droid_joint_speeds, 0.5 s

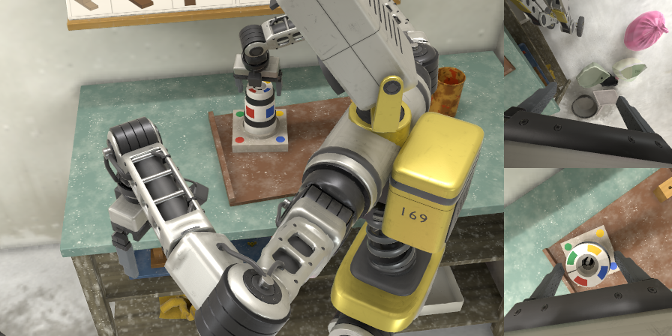R joints 82 57 -99 93 66 -81 -69, 484 -381 174, 11 -32 -94, -94 -33 0, 93. L joints 20 117 3 126 125 -93 33, 270 343 433, 0 0 -100, 0 100 0, 110. Torso joints 479. Base. Camera -193 820 1216, 36 -62 -70, -87 -49 -2

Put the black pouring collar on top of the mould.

[0.20, 0.22, 0.07, 0.23, 0.18, -0.19, -0.09, 0.23, 0.00, -0.01, -0.01, 0.01, -0.01, 0.01, 0.01, 0.00, 0.005, 0.000, 0.000, 0.000]
